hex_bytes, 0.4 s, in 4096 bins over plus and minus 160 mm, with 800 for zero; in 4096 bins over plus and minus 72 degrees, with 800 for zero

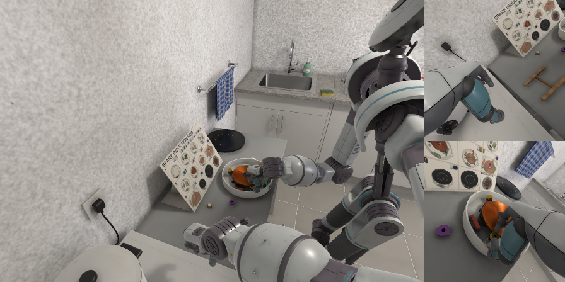R 178 872 857, -1 100 2, -26 -2 97, 9, tips 24 37 133, 26 76 136, 9 56 79. L -67 747 433, -1 100 0, 77 1 -63, 50, tips 21 -10 153, 21 -106 155, 8 -54 93. Base. Camera 1702, -2 56 83, 100 4 0

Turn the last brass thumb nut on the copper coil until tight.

8058047F5800800800E578017C18077FC84181180080080080080080080080080095C800800800800800800800800800800800800
